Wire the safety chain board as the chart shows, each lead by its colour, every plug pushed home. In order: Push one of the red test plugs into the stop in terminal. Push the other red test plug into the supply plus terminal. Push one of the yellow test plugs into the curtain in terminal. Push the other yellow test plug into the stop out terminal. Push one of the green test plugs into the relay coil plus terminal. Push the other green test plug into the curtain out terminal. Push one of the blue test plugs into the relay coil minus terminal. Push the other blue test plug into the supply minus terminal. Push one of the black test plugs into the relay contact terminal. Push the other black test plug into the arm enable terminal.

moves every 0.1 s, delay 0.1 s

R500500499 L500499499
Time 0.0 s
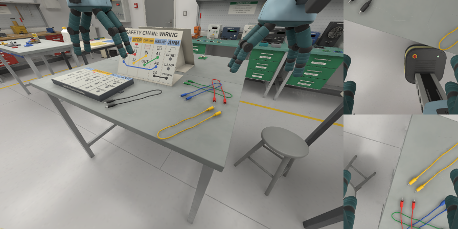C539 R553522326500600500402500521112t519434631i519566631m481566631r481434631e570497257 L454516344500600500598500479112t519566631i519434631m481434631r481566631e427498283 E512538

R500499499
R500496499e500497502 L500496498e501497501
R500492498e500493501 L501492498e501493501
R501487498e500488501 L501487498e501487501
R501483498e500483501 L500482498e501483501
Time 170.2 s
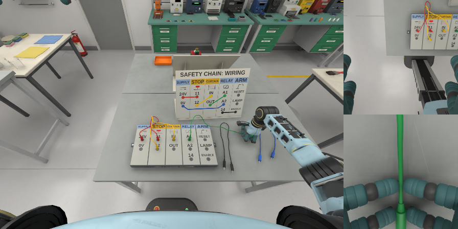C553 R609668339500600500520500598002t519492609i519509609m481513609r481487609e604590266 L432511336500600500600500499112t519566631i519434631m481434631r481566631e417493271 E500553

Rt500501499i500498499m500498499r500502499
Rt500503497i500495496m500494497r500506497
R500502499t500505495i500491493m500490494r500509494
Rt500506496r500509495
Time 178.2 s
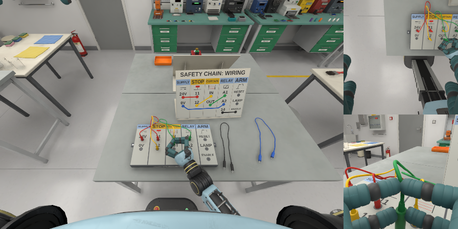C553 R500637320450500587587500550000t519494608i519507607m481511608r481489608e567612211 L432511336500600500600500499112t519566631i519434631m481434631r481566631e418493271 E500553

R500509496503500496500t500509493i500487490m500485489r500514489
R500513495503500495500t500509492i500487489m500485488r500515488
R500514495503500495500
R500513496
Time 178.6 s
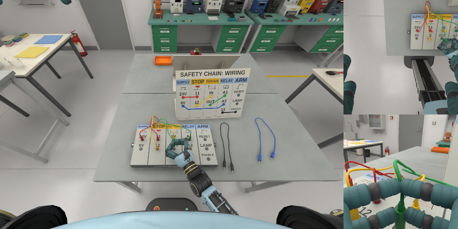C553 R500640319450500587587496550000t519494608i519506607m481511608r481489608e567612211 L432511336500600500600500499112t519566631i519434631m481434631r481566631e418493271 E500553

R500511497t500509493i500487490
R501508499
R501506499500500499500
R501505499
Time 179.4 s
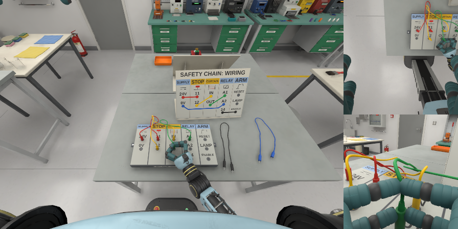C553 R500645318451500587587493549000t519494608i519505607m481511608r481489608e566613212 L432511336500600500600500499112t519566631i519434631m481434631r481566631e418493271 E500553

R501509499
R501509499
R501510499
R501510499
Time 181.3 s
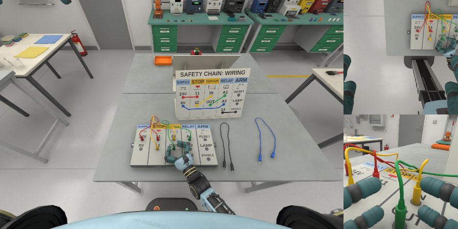C553 R501647317450501587587493549037t519473611i519527611m481527611r481473611e567613212 L432511336500600500600500499112t519566631i519434631m481434631r481566631e418493271 E500553

R512474485
R523470492498501499500
R538470501495502497500
R556481509489504494500
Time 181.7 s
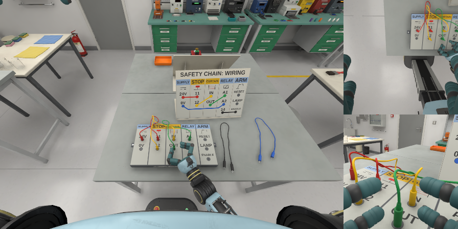C553 R505640313451502587587493549036t519474611i519526610m481526611r481474611e571609206 L432511336500600500600500499112t519566631i519434631m481434631r481566631e418493271 E500553

R570493512483506492500
R579502513479508490500
R583506511477509489500
R584507510475510489500e537480501
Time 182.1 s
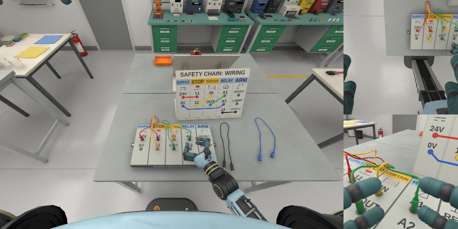C553 R525637317456520588589494546036t519474611i519526610m481526611r481474611e582604202 L432511337500600500600500499112t519566631i519434631m481434631r481566631e417493271 E500553

R585508508474511490500e538480506
R585508506473513490500e537480510
R586507505472515491500e535482514
R586506503470518491500e532483519
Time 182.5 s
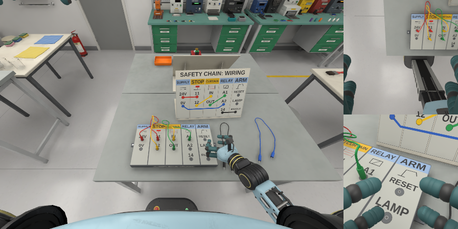C553 R553640319468549582592496538036t519474611i519526610m481526611r481474611e595597204 L432511336500600500600500499112t519566631i519434631m481434631r481566631e417493271 E500553

R586506501469520492500
R584505499467523494500
R582504497467525496500
R577503494467528498500e522491537
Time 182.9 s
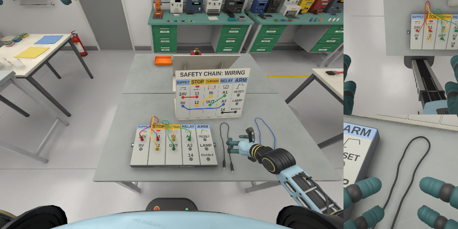C553 R580643319488576564598498520036t519474611i519526610m481526611r481474611e605591210 L432511336500600500600500499112t519566631i519434631m481434631r481566631e417493271 E500553

R571503491467529500500e521491540
R563502489468531503500e518491541
R555501488469531505500
R544501488473529506500
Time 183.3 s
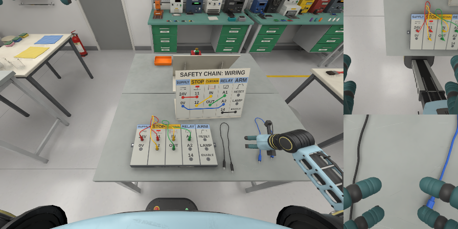C553 R604645316503594534599501490036t519474611i519526610m481526611r481474611e612588221 L432511336500600500600500499112t519566631i519434631m481434631r481566631e417493271 E500553

R533502489476526506500
R521503491482520505500
R512504493487514504500
R505503495493508502500
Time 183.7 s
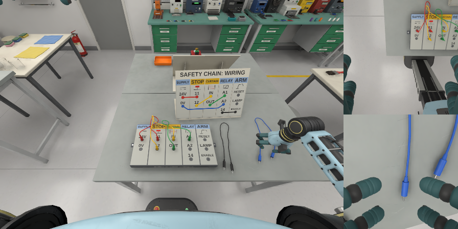C553 R616647312501600507592501461036t519474611i519526610m481526611r481474611e614587232 L432511336500600500600500499112t519566631i519434631m481434631r481566631e417493270 E500553

hold
R500500498499502500500
hold
hold
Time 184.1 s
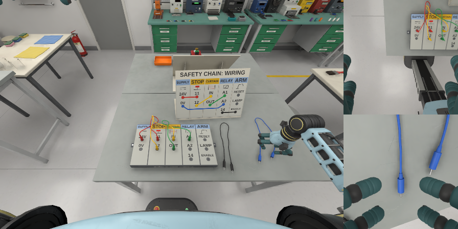C553 R618647311500600500589500455036t519474611i519526610m481526611r481474611e614588234 L432511336500600500600500499112t519566631i519434631m481434631r481566631e417493270 E500553

hold
hold
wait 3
R499507499t500503499i500496499m500496499r500504499
R498515499
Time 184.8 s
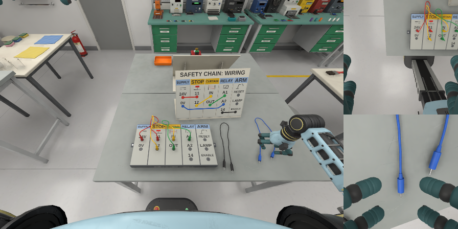C553 R618648311500600500589500454036t519474611i519526610m481526611r481474611e614588234 L432511336500600500600500499112t519566631i519434631m481434631r481566631e417493271 E500553

R498525498t500503499
R498531497t500503499i500496499m500498499r500502499
R498535497i500497498m500497498r500503498
R498535497t500506496i500492495m500491495r500509495
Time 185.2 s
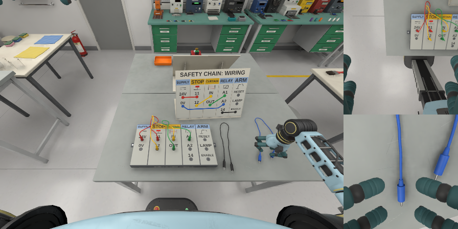C553 R617656311499600500589500454028t519477609i519522609m481523610r481477610e612590235 L432511336500600500600500499112t519566631i519434631m481434631r481566631e417493271 E500553

R498531498t500502499i500497499m500497499r500503499
R498526498t500505497i500492496m500492496r500508496
R498519498t500500501i500500501m500499501r500501501
R499512499t500504499i500495498m500494498r500506498
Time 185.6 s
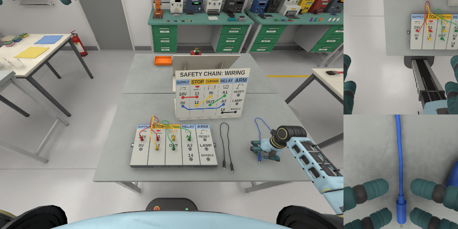C553 R617666310499600500589500454018t519482607i519516606m481516606r481484606e609594236 L432511336500600500600500499112t519566631i519434631m481434631r481566631e417493271 E500553

Rt500499502i500504503m500503503r500497503
Ri500503503
hold
hold
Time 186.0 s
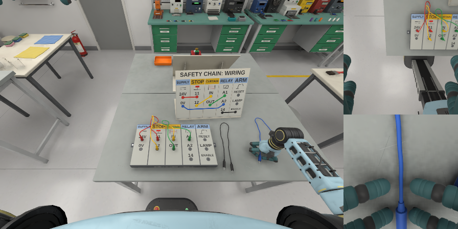C553 R617668310500600500589500454019t519482608i519517608m481517608r481483608e609595236 L432511336500600500600500499112t519566631i519434631m481434631r481566631e417493271 E500553

Rt500499501i500502501m500502501r500498501
Rm500502501
Rt500504501i500496501m500496501r500504501
R500501499
Rt500505500r500505500
Rt500505500i500495500m500495500r500505500
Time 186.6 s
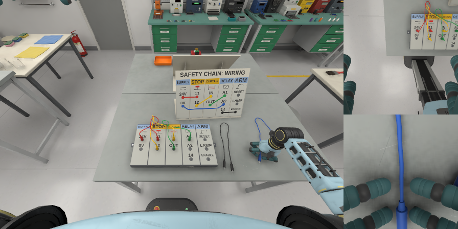C553 R617668311500600500589500454015t519484609i519516609m481516609r481484609e609595236 L432512336500600500600500499112t519566631i519434631m481434631r481566631e417493271 E500553

Rt500505500i500495500m500495500r500505500
R499502499t500505500i500495500m500500501r500500501
Rt500505500i500495500m500501500r500499500
Rt500505500i500495500
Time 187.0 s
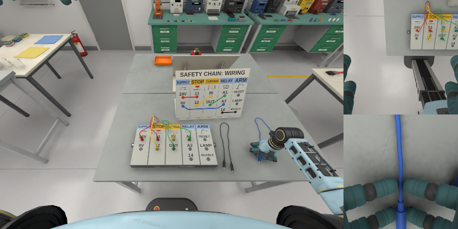C553 R617668311500600500589500454004t519490609i519510609m481513609r481488609e609595237 L432512336500600500600500499112t519566631i519434631m481434631r481566631e417493271 E500553

R499501499t500505500i500495500
Rt500505500i500495500
Rt500501499i500498499m500498499r500502499
R500502498t500503497i500494496m500494497r500506497
